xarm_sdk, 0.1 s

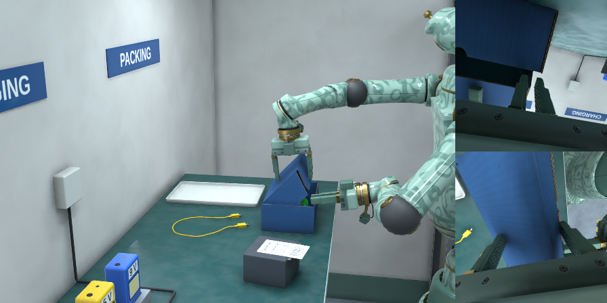R 553 17 146, -11 0 -99, -99 1 11, 90. L 480 108 106, 99 1 -17, -1 100 0, 13. Base. Camera 379 1656 670, 22 -94 -26, -97 -22 -2
right.set_servo_cartesian([553.3, 16.8, 145.8, 173.6, 0.2, -90.4])
right.set_gripper_position(699)
left.set_servo_cartesian([480.1, 107.9, 106.5, -179.7, 80.4, -179.2])
left.set_gripper_position(104)
base.move(0.0, 0.0, 0.0)

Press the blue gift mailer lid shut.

right.set_servo_cartesian([550.5, 14.9, 130.4, 179.3, 0.3, -89.4])
right.set_gripper_position(695)
left.set_servo_cartesian([466.0, 108.1, 106.5, -179.1, 80.5, -178.4])
base.move(0.0, 0.2, 0.0)
